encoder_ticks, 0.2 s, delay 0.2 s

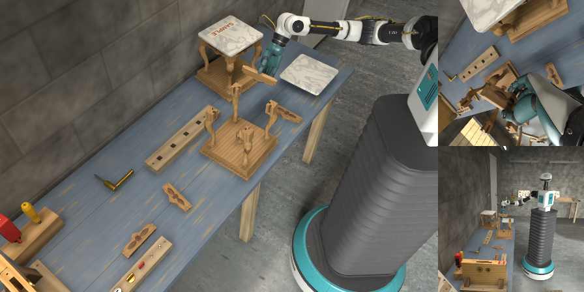R joints 7 55 98 83 -72 115, 489 -375 255, 46 85 -25, 9 -32 -94, 42, tips 15 18 124, 21 74 125, 4 75 126, -13 71 122, -28 70 109. Torso joints 457. Base. Camera 676 765 1268, -2 -62 -79, -100 3 0
2131,2670,3159,2990,1228,3357,42,15,18,124,21,74,125,4,75,126,-13,71,122,-28,70,109,457,0,0,2048

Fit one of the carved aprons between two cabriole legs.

2142,2619,3217,3030,1243,3566,27,16,51,114,20,55,121,4,62,122,-12,66,121,-27,70,109,457,0,0,2048
